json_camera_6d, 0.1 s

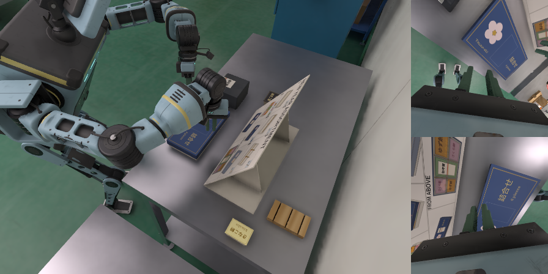R 19 -36 927, 2 59 81, -100 -4 5, 12. L -63 -184 1030, 1 85 52, 1 52 -85, 30. Base. Camera 1677, 0 -60 -80
{"right": {"position": [0.019, -0.036, 0.927], "rotation": [-0.062, 0.807, -0.587, -0.998, -0.039, 0.052], "gripper": 0.012}, "left": {"position": [-0.063, -0.184, 1.030], "rotation": [1.000, -0.015, -0.001, 0.006, 0.519, -0.855], "gripper": 0.030}, "base": [0.000, 0.000, 0.000]}

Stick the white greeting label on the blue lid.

{"right": {"position": [0.009, -0.028, 0.924], "rotation": [-0.391, 0.746, -0.539, -0.920, -0.302, 0.250], "gripper": 0.012}, "left": {"position": [-0.049, -0.207, 1.045], "rotation": [0.975, -0.182, 0.124, 0.185, 0.378, -0.907], "gripper": 0.030}, "base": [0.000, 0.000, 0.000]}
